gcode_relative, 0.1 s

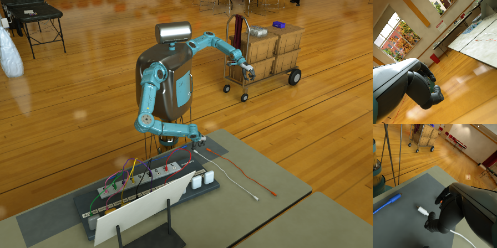R 324 -217 42, -18 3 -98, 38 93 -4, 15, tips 17 26 106, 17 68 108, 7 43 74. L 472 349 296, 34 -16 -93, -84 39 -38, 5, tips 18 -32 106, 18 -62 108, 7 -43 74. Base. Camera 957 -1727 1244, -36 77 -53, 90 43 0

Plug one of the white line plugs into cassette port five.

T1 G91 G1 X-2.7 Y1.3 Z-5.5 A0.2 B-0.4 C-0.5 S14.6
